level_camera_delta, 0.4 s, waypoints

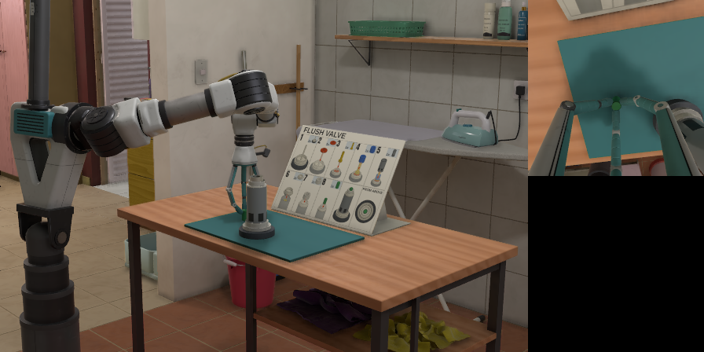R -61 626 2316, 0 100 0, 7 0 -100, 14, tips 0 -13 199, 12 7 199, -11 7 199. Base. Camera 671, 0 22 98, 100 0 0

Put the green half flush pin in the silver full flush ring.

R513366452500500500486t500511496i486492494m514492495 B500500500
